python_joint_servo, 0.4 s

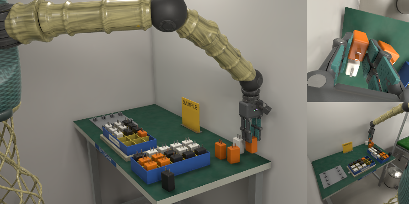R joints 100 59 35 64 -61 -50 -72, 752 -741 101, 4 -1 -100, -91 42 -4, 29. Torso joints 843. Base. Camera -500 -1354 674, 71 64 -29, 66 -75 -5
arm.servo_j([1.748, 1.025, 0.611, 1.125, -1.065, -0.876, -1.256])
arm.gripper.move(0.029)
torso.move(0.843)
base.move(0.000, 0.000, 0.000)

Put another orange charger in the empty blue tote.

arm.servo_j([2.000, 1.091, 0.505, 1.439, -1.247, -0.923, -1.008])
arm.gripper.move(0.018)
torso.move(0.845)
